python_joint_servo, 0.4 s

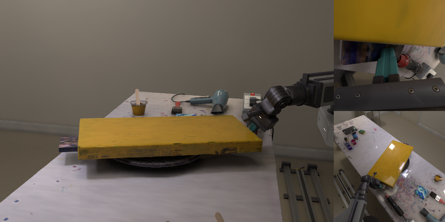R joints -44 7 9 -35 -88 167, 426 215 79, 42 -39 -82, 71 -42 56, 0. Torso joints 518. Base. Camera 440 1720 567, 20 -94 -28, -98 -22 3
arm.servo_j([-0.762, 0.007, 0.009, -0.609, -1.538, 2.919])
arm.gripper.move(0.000)
torso.move(0.518)
base.move(0.000, 0.000, 0.000)

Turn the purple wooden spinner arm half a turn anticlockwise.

arm.servo_j([-0.505, 0.011, 0.013, -0.598, -1.455, 2.758])
torso.move(0.519)
